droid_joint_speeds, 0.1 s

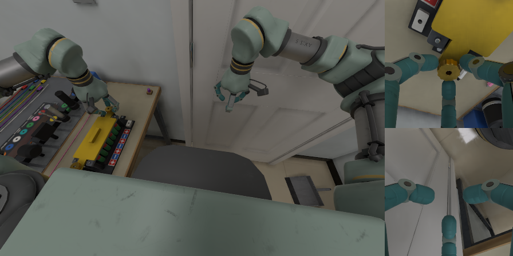R joints 91 25 -81 109 -129 123 106, 447 -77 139, 0 -1 -100, -43 90 -1, 36, tips 0 -26 132, 23 12 132, -22 13 132. L joints 81 77 -75 125 -136 121 157, 377 402 107, 6 9 -99, -87 49 -1, 29, tips 0 23 146, 19 -11 146, -20 -12 146. Torso joints 298. Base. Camera 92 12 517, 51 7 -86, 14 -99 0

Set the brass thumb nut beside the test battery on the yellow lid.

[0.00, 0.00, 0.00, 0.00, 0.00, 0.00, 0.00, 0.75, 0.000, 0.000, 0.000, 0.000, 0.000, 0.000, 0.000, 0.000, 0.000, 0.00, 0.00, 0.00, 0.00, 0.00, 0.00, 0.00, 0.76, 0.000, 0.009, -0.004, 0.017, -0.010, -0.002, -0.009, -0.010, -0.002, 0.000, 0.000, 0.000, 0.00]
